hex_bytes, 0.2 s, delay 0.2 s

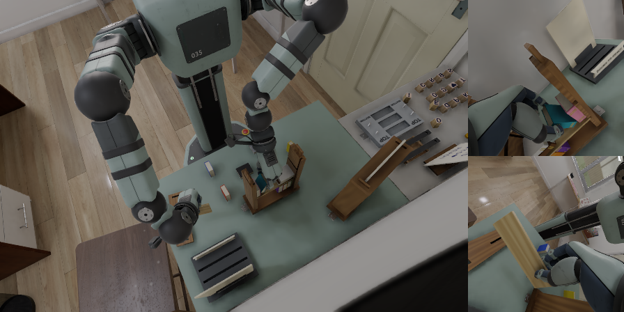R -172 730 211, 21 98 0, -26 6 96, 1, tips 13 34 105, 20 47 106, 5 47 106, -8 31 49. L 25 739 296, -12 99 -6, -46 0 89, 25, tips 12 -13 104, 12 -62 105, 5 -37 55, -8 -35 50. Base. Camera 891, -8 89 46, 100 9 0

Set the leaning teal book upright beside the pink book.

800800800800800800FFF8008008008008008008008008008008008008497FB7F0800821802E27800800800800800800800800800800800800800800800
